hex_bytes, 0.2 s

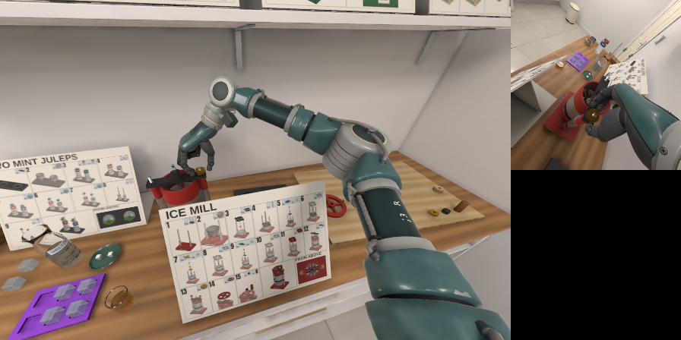R -164 304 404, 0 100 0, -94 0 -34, 34, tips 15 22 125, 24 71 125, 6 71 126, -10 40 66, -22 39 60. Base. Head -14 37. Camera 570, 0 61 79, 100 0 0

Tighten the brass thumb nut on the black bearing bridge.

8008008007F57FE358A7380180C8008008008008007F37FA800800800800800800800800800800800
